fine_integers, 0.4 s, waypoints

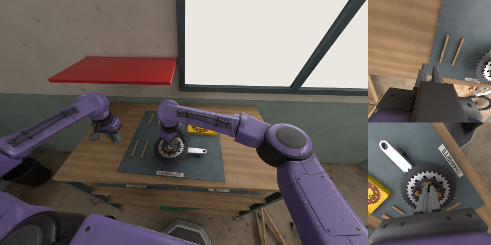R 439 142 106, 0 0 -100, -92 40 0, 4. L 398 406 123, 0 0 -100, 13 -99 0, 16. Base. Head 13 46. Camera 129 18 596, 68 15 -72, 22 -98 0
43874,14224,10648,-17158,26308,24,421,39828,40633,12304,-31332,-2083,18,1569,0,0,0,2198,7998

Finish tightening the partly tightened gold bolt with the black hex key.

44074,14051,10497,-12852,28650,47,0,39771,40628,12258,-31332,-2084,20,1569,-5,0,-4,2184,8005
